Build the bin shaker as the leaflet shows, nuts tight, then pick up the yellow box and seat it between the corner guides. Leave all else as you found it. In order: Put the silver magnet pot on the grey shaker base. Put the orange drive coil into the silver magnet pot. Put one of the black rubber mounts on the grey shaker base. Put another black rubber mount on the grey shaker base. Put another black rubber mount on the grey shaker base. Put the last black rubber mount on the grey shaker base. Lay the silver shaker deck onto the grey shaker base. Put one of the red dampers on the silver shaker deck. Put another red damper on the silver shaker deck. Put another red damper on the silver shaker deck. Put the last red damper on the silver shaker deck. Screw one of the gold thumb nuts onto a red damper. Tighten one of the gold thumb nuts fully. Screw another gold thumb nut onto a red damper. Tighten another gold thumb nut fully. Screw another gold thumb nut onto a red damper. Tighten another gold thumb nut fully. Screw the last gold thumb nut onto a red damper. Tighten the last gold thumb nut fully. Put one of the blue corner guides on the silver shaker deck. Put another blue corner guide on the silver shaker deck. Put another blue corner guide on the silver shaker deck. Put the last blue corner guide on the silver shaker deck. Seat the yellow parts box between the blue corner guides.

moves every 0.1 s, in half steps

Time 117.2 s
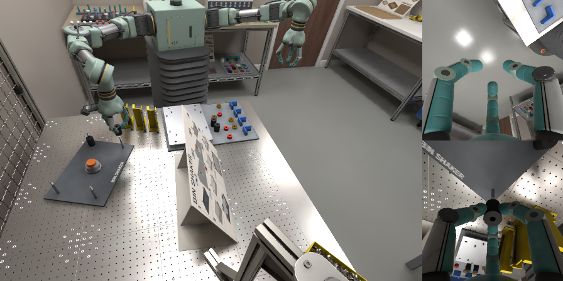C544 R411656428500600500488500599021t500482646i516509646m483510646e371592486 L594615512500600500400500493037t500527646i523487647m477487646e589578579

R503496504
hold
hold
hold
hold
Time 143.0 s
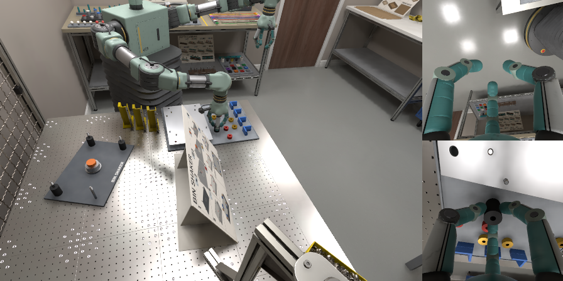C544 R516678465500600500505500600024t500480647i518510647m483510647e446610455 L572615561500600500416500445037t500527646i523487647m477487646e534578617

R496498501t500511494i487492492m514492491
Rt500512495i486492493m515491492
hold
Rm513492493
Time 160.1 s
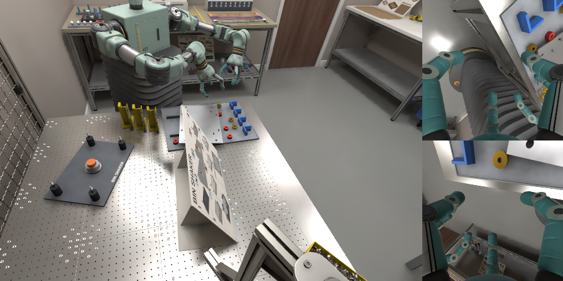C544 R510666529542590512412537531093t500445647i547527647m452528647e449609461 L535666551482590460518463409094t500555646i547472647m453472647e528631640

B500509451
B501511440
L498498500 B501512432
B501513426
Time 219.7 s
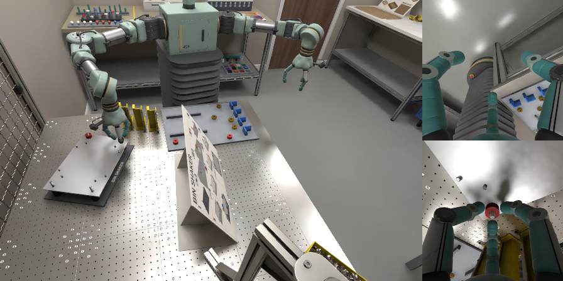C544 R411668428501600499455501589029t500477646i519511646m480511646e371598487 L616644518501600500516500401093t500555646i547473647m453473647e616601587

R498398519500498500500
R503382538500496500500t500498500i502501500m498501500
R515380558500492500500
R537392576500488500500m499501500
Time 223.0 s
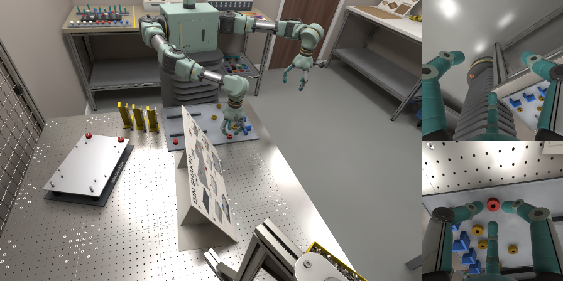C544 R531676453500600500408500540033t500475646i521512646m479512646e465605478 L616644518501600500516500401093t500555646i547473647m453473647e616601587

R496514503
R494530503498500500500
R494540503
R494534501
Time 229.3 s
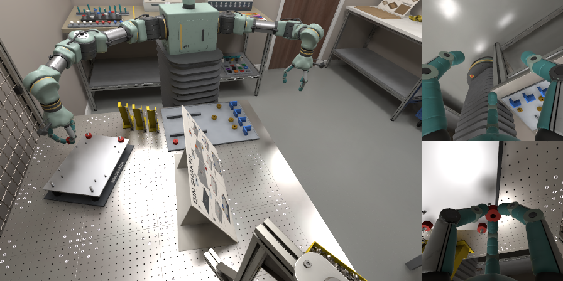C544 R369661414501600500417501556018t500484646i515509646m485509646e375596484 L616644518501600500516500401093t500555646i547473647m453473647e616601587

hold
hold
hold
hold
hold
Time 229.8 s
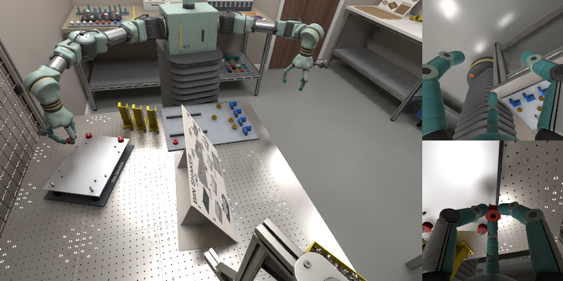C544 R369661413501600500417501556018t500484646i515509646m485509646e375596484 L616644518501600500516500401093t500555646i547473647m453473647e616601587

R505496505
hold
hold
hold
hold
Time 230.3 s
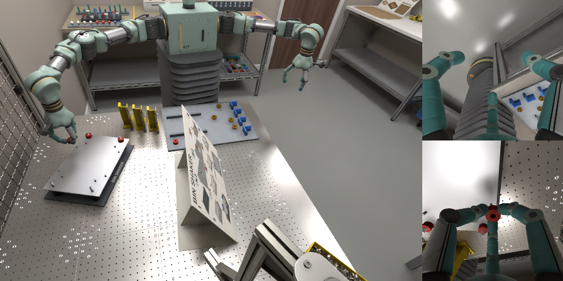C544 R369661414501600500417501556018t500484646i515509646m485509646e375596484 L616644518501600500516500401093t500555646i547473647m453473647e616601587

B499498503
B496490510
B492479522
B489467534
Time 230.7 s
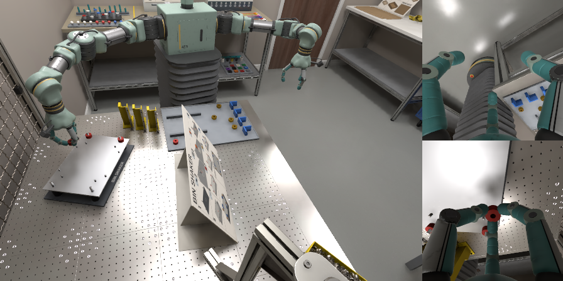C544 R372660411500600500416500554018t500484646i515509646m485509646e373596481 L615645523500600500519500402093t500555646i547473647m453473647e612601591

B486457545
B483448553
B481442560
B480438565
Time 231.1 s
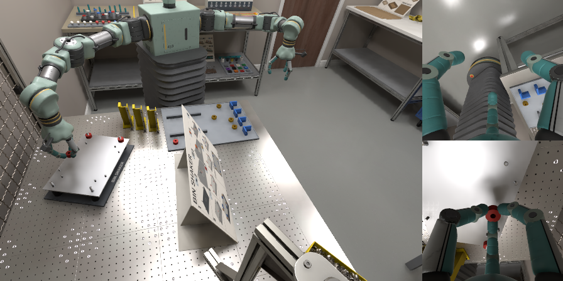C544 R377660396501600500409501541018t500484646i515509646m485509646e369596466 L601644542501600500533500406093t500555646i547473647m453473647e588601610

B480435568
B480435568
B480437565
B481442560
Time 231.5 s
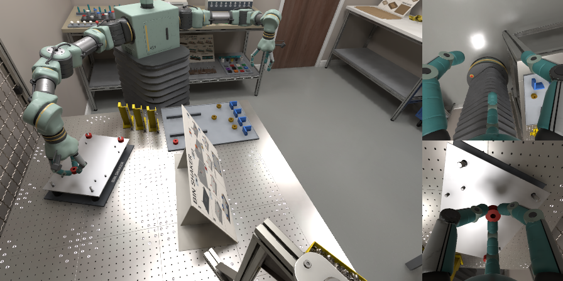C544 R390661375501600500402501520018t500484646i515509646m485509646e368596445 L577644567501600500553500415093t500555646i547473647m453473647e555601629

B483448554
B485456546
B488466536
B492477525
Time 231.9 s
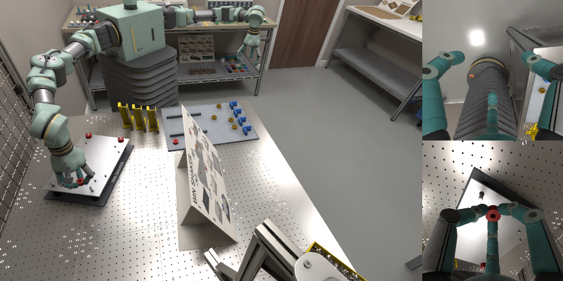C544 R399661365501600501400501508018t500484646i515509646m485509646e369596430 L561644578501600500563500422093t500555646i547473647m453473647e529601638

B496488512
hold
hold
hold
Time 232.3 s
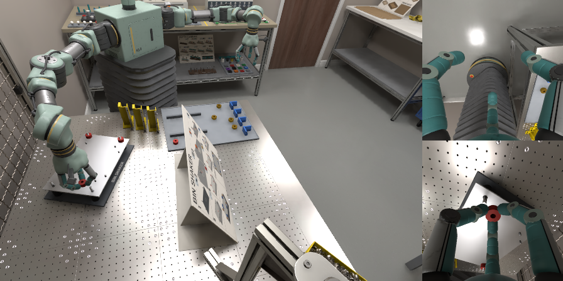C544 R401661364500600500400500507018t500484646i515509646m485509646e369596428 L560644579501600500564500423093t500555646i547473647m453473647e524601639

hold
hold
Rt500511495i484492491
hold
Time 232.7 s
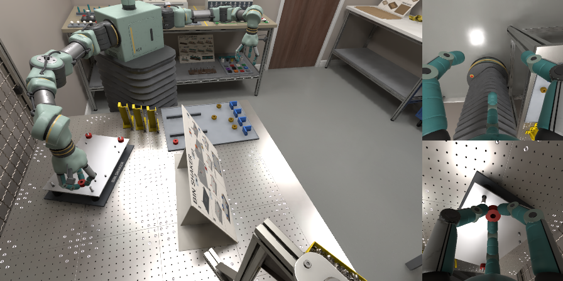C544 R400661364501600500400501507018t500484646i515509646m485509646e369596428 L559644579501600500564500423093t500555646i547473647m453473647e524601639

hold
R509494506
R518492507500498500500
R526490507
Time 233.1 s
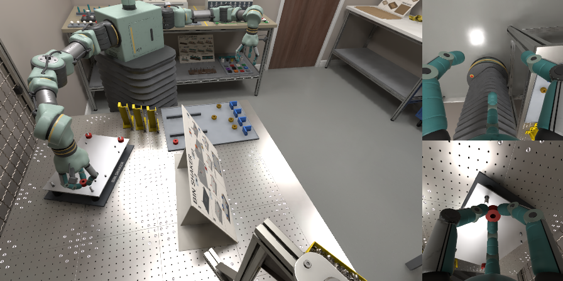C544 R402660364501600500400501506018t500484646i514509646m485509646e369596428 L560644579501600500564500423093t500555646i547473647m453473647e524601639

R524490508498496500500
R518492507
hold
R501496504500500500500
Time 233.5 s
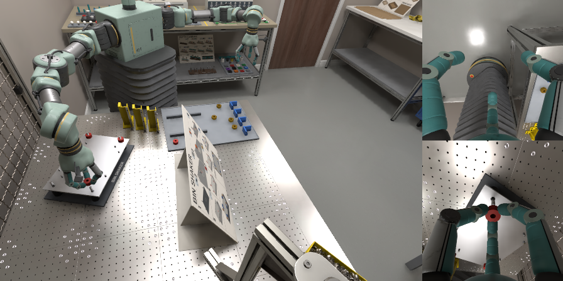C544 R405659365500600500400500505018t500484646i514509646m485509646e371595428 L560644579501600500564500423093t500555646i547473647m453473647e524601639

hold
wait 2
R498512502
R498524500498500498500
R498532500
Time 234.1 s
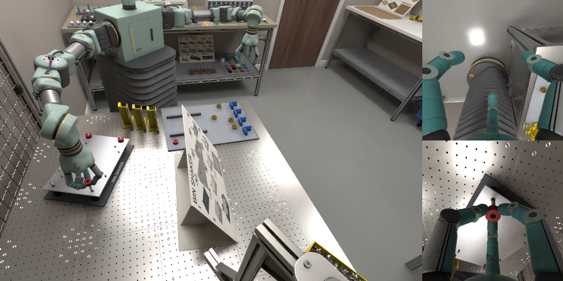C544 R405661365500600500400500505018t500484646i514509646m485509646e372596428 L560644579501600500564500423093t500555646i547473647m453473647e524601639

R498530500
R498528502
R499530504
R499532504
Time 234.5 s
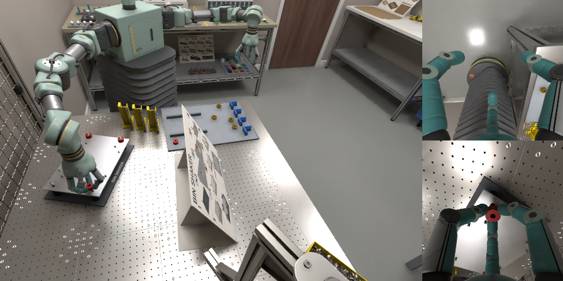C544 R405666365501600499400501505018t500484646i514509646m485509645e371599427 L560644579501600500564500423093t500555646i547473647m453473647e524601639

R498526502
R498516502
Rm516493492
hold
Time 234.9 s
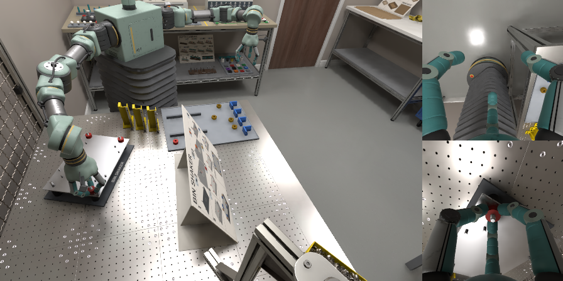C544 R405671365501600499400501505018t500484646i514509646m485509646e372601427 L560644579501600500564500423093t500555646i547473647m453473647e524601639

hold
Rt500508496i488493494m512494494
Rt500503499i496498498m504498498
Rt500499500i501500500m499500500
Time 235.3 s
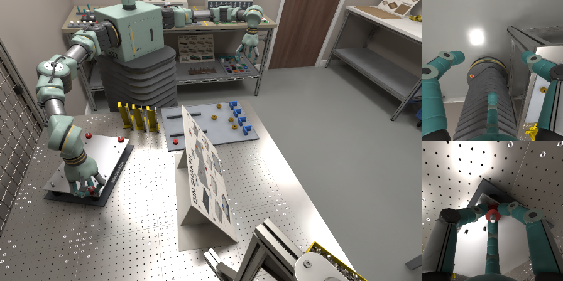C544 R405671365501600499400501505018t500484646i515509646m484509646e372601427 L560644579501600500564500423093t500555646i547473647m453473647e524601639

Rt500498500i502501500m498501500
Rt500497500i502502500m498501500
Rt500497500i503502500m497502500
Rt500497500i502501500m498501500
Rt500497500i502501500
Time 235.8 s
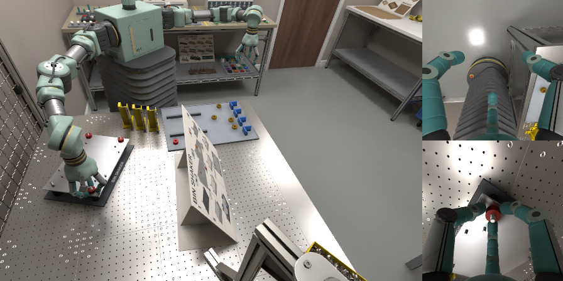C544 R405671364501600499400501505027t500479646i518511646m481511646e372601427 L560644579501600500564500423093t500555646i547473647m453473647e524601639

R499492504t500497500
R501472504i502501500m499501500
R504448511
R526436538500494500500
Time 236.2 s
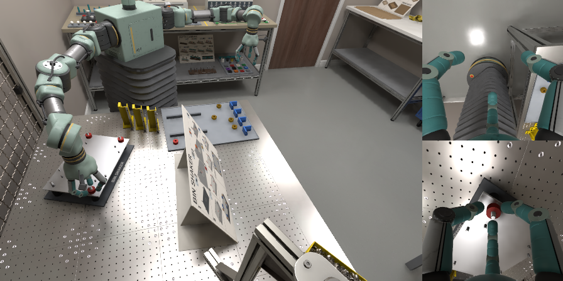C544 R405668365501600499400501505031t500477646i520512646m480512646e371600427 L560644579501600500564500423093t500555646i547473647m453473647e524601639

R550440570500488500500t500498501i501500501m498501501
R572462596500484500500
R581486611500484500500i501500500
R585506614502482500500
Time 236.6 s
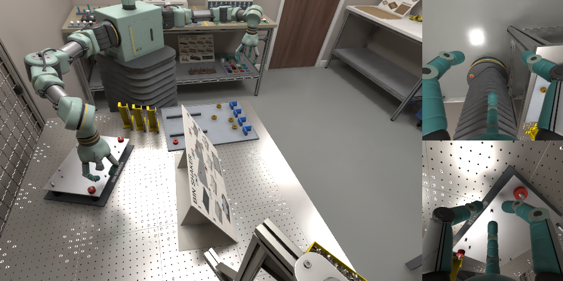C544 R415661377501600499400501497034t500475647i521512647m479513647e365595428 L559644580501600500564500423093t500555646i547473647m453473647e524601639

R588516615502482500500
R588524615502482500500
R586528616502482500500
R585530614502482500500
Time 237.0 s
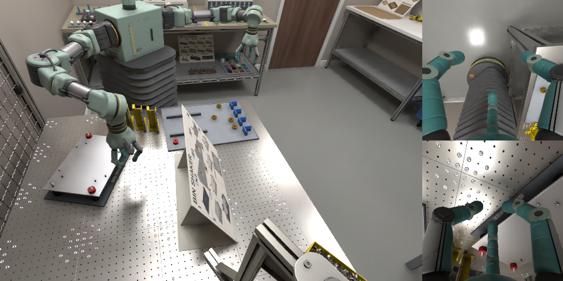C544 R430664396501600499401501487034t500475647i522512646m478513647e367595428 L560644579501600500564500423093t500555646i547473647m453473647e524601639

R585530614502482500500
R585530614500482500500
R585530614500482500500
R585530612500482500500
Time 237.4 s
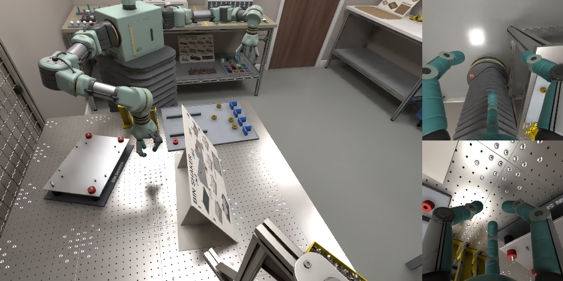C544 R443669412500600499402500478034t500475647i522512646m478513647e377597427 L560644579501600500564500423093t500555646i547473647m453473647e524601639

R585528612502482500500
R585524612502482500500
R582520608502482500500
R569512593500486498500e583506519
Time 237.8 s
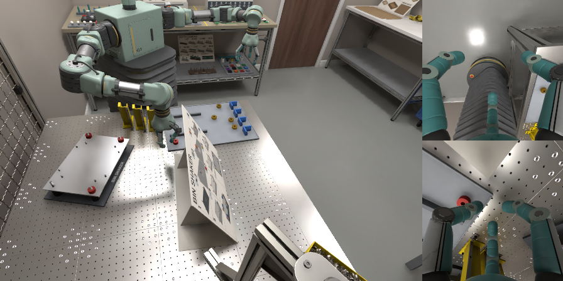C544 R458674430500600500405500468034t500475647i522512646m478513647e391600429 L560644580501600500564500423093t500555646i547473647m453473647e524601639

R550506570500490498500
R528500541
hold
R501498506502498500500
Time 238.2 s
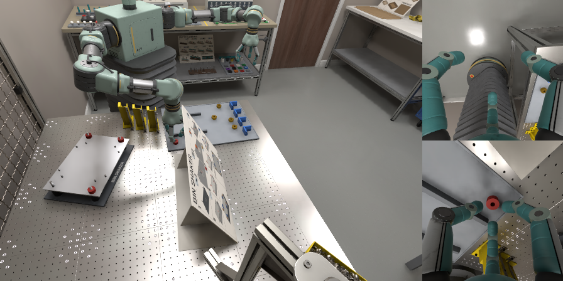C544 R467676441500600499407500463034t500475647i522512646m478513647e399600431 L560644580501600500564500423093t500555646i547473647m453473647e524601639

R498498500
hold
hold
R499514496
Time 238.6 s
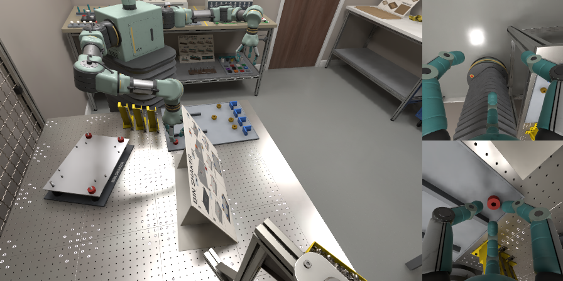C544 R467676442500600500407501462034t500475647i522512646m478513647e399600431 L560644580501600500564500423093t500555646i547473647m453473647e524601639

R501530494
R501540494
R499536496
R498522498
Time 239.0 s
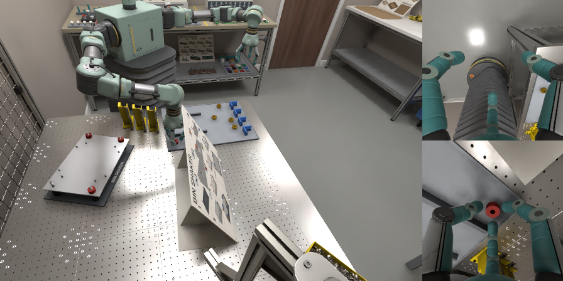C544 R468681441500600500407500462034t500475647i522512646m478513647e400603431 L560644580501600500564500423093t500555646i547473647m453473647e524601639

hold
hold
Rt500505500i497498500m504497500
Rt500511500i491495500m509494500
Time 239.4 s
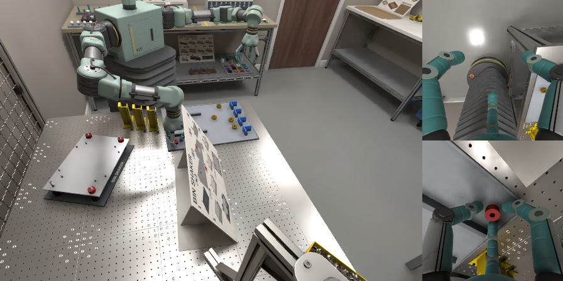C544 R468683441501600500407501462032t500476647i521512646m479512647e400604431 L560644580501600500564500423093t500555646i547473647m453473647e524601639

Rt500505499i495497499m505497498
Rt500503500i498499500m503499500
Rt500504498i497498498m504498498
Rt500509497i490495496m510494496
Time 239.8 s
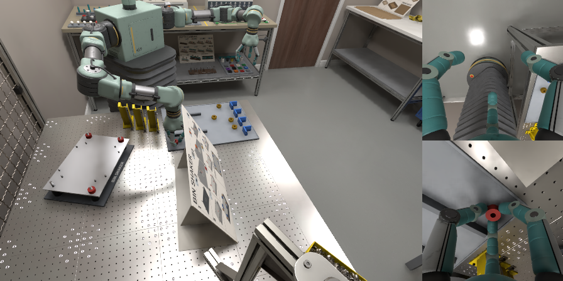C544 R468683441501600500407501462022t500482647i517510646m484510647e400604431 L560644580501600500564500423093t500555646i547473647m453473647e524601639

Rt500513494i484491492m516490491
Rt500513494i483491491m517490490
hold
hold
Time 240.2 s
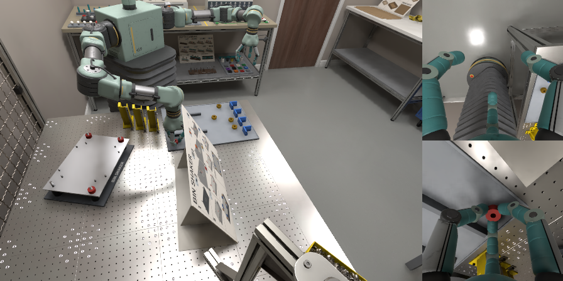C544 R468683441501600500407501462018t500484646i515509646m485509646e400604431 L560644580501600500564500423093t500555646i547473647m453473647e524601639

hold
hold
R496498499
hold
hold
R498498498
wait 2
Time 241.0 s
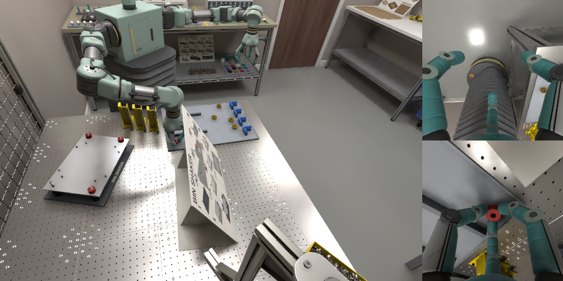C544 R468683440501600500407501462018t500484646i515509646m485509646e400604431 L560644580501600500564500423093t500555646i547473647m453473647e524601639

hold
R486482492500502500500
R470466481500506500500
R443450460500512500500
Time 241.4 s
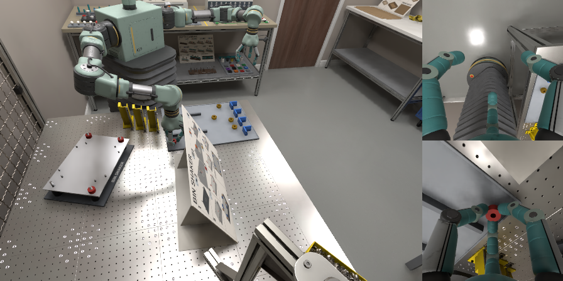C544 R465680438500600500407500464018t500484646i515509646m485509646e398603431 L560644580501600500564500423093t500555646i547473647m453473647e524601639

R419448440500514500500
R402450427500518500500
R393458421500518500500
R391462419500520500500
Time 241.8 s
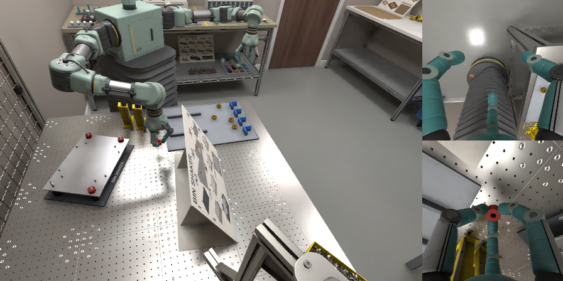C544 R449672427501600500404501473018t500484646i515509646m485509646e382599428 L560644580501600500564500423093t500555646i547473647m453473647e524601639

R391466419500520502500
R391470419500520502500
R391472419500520502500
R388474418498520500500
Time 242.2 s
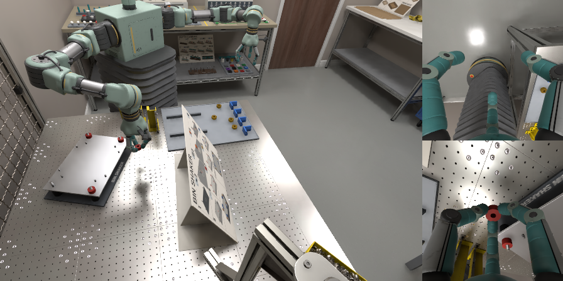C544 R431667414500600500401500485018t500484646i515509646m485509646e365597428 L560644580501600500564500423093t500555646i547473647m453473647e524601639

R388474418498520500500
R388476418498520500500
R389478420500520500500
R388480418500520502500
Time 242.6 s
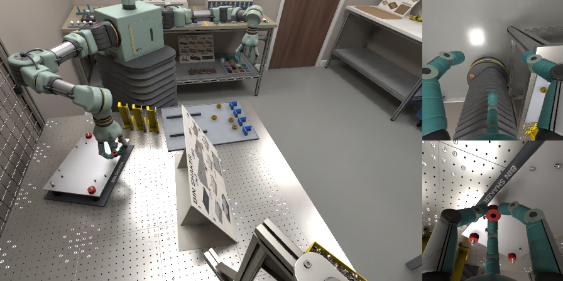C544 R415664402501600500400501495018t500484646i515509646m485509646e350597431 L560644579501600500564500423093t500555646i547473647m453473647e524601639

R388482418500520502500
R388482418500520502500
R388484418498520500500
R389484420498520500500
